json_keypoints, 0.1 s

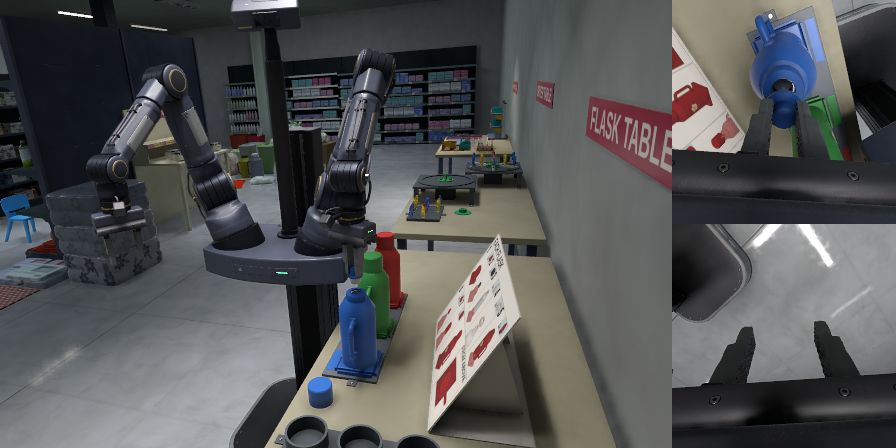R 404 -248 307, 0 0 -100, 82 -57 0, 53. L 288 309 267, -1 0 -100, -43 -90 0, 19. Base. Camera 1210 600 690, -90 -32 -30, -32 95 -6
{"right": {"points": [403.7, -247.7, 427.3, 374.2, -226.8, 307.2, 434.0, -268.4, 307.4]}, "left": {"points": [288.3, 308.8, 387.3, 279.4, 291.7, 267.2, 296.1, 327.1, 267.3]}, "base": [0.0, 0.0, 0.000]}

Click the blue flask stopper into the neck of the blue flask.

{"left": {"points": [289.9, 309.6, 373.0, 282.8, 296.9, 253.0, 295.3, 323.3, 253.0]}}
